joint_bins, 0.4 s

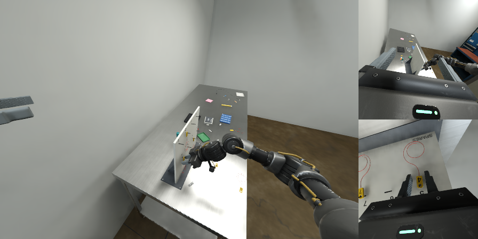R joints 50 38 -60 108 -54 -25 75, 549 -108 153, 38 58 -72, -83 55 0, 32. L joints 37 75 19 138 -52 16 -56, 415 290 606, 62 -77 -12, -77 -63 11, 110. Torso joints 871. Base. Camera 137 -13 733, 81 -12 -58, -15 -99 0

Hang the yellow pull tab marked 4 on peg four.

128 128 128 128 128 128 128 0 128 128 128 128 128 128 128 255 128 128 128 128
